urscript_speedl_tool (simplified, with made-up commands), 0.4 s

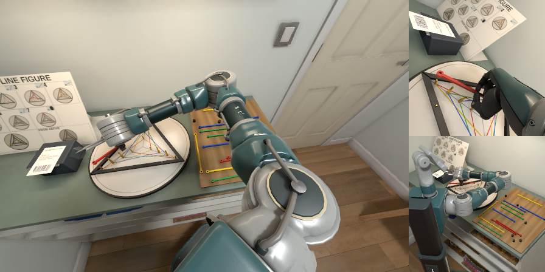R -338 456 313, -10 99 6, -72 -11 69, 0, tips 18 38 106, 19 55 108, 6 44 65, -10 40 59, -21 38 54. Base. Head -45 51. Camera 518, 0 78 63, 100 0 0

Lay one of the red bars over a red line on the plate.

speedl(in_tool([0.000, -0.002, 0.014, 0.00, -0.01, 0.00]), a=5)
rq_move(255)
set_thumb([0.000, 0.000, 0.000])
set_index([0.000, 0.000, 0.000])
set_middle([0.000, 0.000, 0.000])
set_ring([0.000, 0.000, 0.000])
set_little([0.000, 0.000, 0.000])
set_base([0.000, 0.000, 0.000])
set_head([0.00, 0.00])
